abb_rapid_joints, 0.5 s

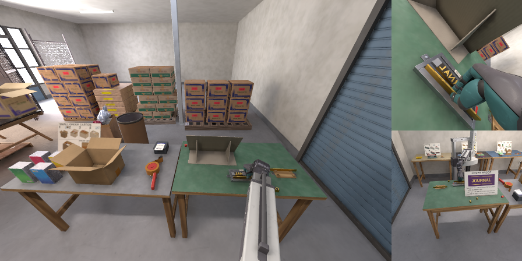R joints 41 86 41 15 -53 -39, 546 -370 45, -4 -12 -99, 98 -18 -2, 0, tips 15 41 122, 20 56 121, 4 54 123, -13 53 119, -28 53 107. Torso joints 582. Base. Camera 40 145 786, 83 -23 -51, -27 -96 0
MoveAbsJ [40.9,86.2,41.5,15.3,-52.7,-38.6], vmax, fine, tool0;
g_MoveTo 0.0;
Set_thumb [14.8,40.8,121.6];
Set_index [20.0,55.6,121.2];
Set_middle [3.7,54.1,122.7];
Set_ring [-12.5,52.7,118.6];
Set_little [-28.0,52.8,106.8];
Set_torso [581.9];
Set_base [0.0,0.0,0.0];

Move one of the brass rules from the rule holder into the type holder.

MoveAbsJ [41.2,85.8,43.1,17.0,-53.0,-38.9], vmax, fine, tool0;
Set_thumb [16.2,57.8,113.6];
Set_index [19.9,45.1,117.1];
Set_middle [4.3,48.0,119.7];
Set_ring [-12.5,52.3,118.4];
Set_little [-27.9,53.0,107.0];
Set_base [0.1,0.2,0.0];
